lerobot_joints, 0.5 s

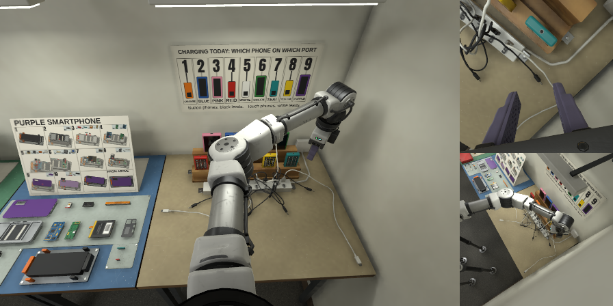R joints -2 82 77 68 -74 -100 -118, 792 -321 191, 5 5 -100, 81 -59 1, 41. Torso joints 687. Base. Head -3 44. Camera 252 -4 723, 72 -3 -69, -5 -100 0
{"j1.pos": -1.8, "j2.pos": 82.3, "j3.pos": 77.4, "j4.pos": 68.5, "j5.pos": -74.3, "j6.pos": -100.0, "j7.pos": -118.0, "grip.pos": 37, "t1.pos": 687.0, "forward.pos": 0.0, "left.pos": 0.0, "turn_left.pos": 0.0, "pan.pos": -2.7, "tilt.pos": 43.9}

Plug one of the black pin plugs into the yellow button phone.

{"j1.pos": -3.4, "j2.pos": 69.8, "j3.pos": 76.5, "j4.pos": 70.1, "j5.pos": -72.1, "j6.pos": -89.2, "j7.pos": -132.8, "grip.pos": 39, "t1.pos": 687.1, "forward.pos": 0.0, "left.pos": 0.0, "turn_left.pos": 0.0, "pan.pos": -2.7, "tilt.pos": 43.9}
